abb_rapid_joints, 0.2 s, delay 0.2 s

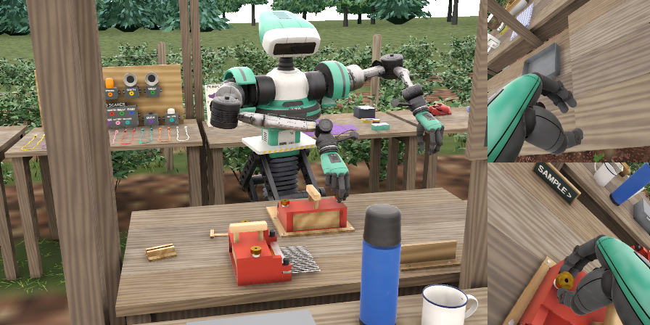R joints 90 33 -98 99 48 -73 84, 554 -70 941, 0 1 -100, 99 -15 0, 19, tips 13 29 124, 23 64 125, 6 63 125, -11 43 56, -22 42 51. L joints 32 103 -35 126 69 -49 45, 432 377 1009, 0 2 -100, -100 -8 0, 32, tips 15 -23 124, 24 -70 126, 6 -70 125, -10 -40 66, -21 -39 59. Torso joints 293. Base. Camera 1880 -911 1505, -90 35 -28, 37 93 -3
T_ROB_R: MoveAbsJ [90.3,32.9,-97.8,98.8,47.7,-73.4,84.3], vmax, fine, tool0;
T_ROB_R: g_MoveTo 19.3;
T_ROB_R: Set_thumb [13.3,28.7,123.7];
T_ROB_R: Set_index [23.2,63.5,125.0];
T_ROB_R: Set_middle [6.2,62.6,125.4];
T_ROB_R: Set_ring [-10.6,42.9,56.2];
T_ROB_R: Set_little [-22.1,42.1,50.8];
T_ROB_L: MoveAbsJ [31.9,103.1,-34.7,126.1,68.9,-49.3,45.5], vmax, fine, tool0;
T_ROB_L: g_MoveTo 31.9;
T_ROB_L: Set_thumb [15.0,-23.1,124.4];
T_ROB_L: Set_index [24.1,-70.2,125.8];
T_ROB_L: Set_middle [6.1,-69.9,125.0];
T_ROB_L: Set_ring [-10.0,-40.2,65.7];
T_ROB_L: Set_little [-21.1,-38.9,59.3];
Set_torso [293.4];
Set_base [0.0,0.0,0.0];

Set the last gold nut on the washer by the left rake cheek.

T_ROB_R: MoveAbsJ [87.5,14.9,-93.4,78.6,53.6,-103.9,121.5], vmax, fine, tool0;
T_ROB_R: g_MoveTo 4.3;
T_ROB_R: Set_thumb [17.3,42.7,120.7];
T_ROB_R: Set_index [22.1,56.7,123.0];
T_ROB_R: Set_middle [6.1,57.0,123.2];
T_ROB_R: Set_ring [-10.8,43.2,56.1];
T_ROB_R: Set_little [-21.4,41.3,51.4];
T_ROB_L: MoveAbsJ [32.0,103.3,-34.7,126.1,69.3,-49.2,45.3], vmax, fine, tool0;
T_ROB_L: g_MoveTo 31.8;
T_ROB_L: Set_thumb [15.3,-22.6,124.3];
T_ROB_L: Set_index [24.1,-71.1,125.0];
T_ROB_L: Set_middle [6.1,-70.6,125.0];
T_ROB_L: Set_ring [-10.0,-40.4,65.4];
T_ROB_L: Set_little [-20.7,-38.9,59.2];
Set_torso [291.7];
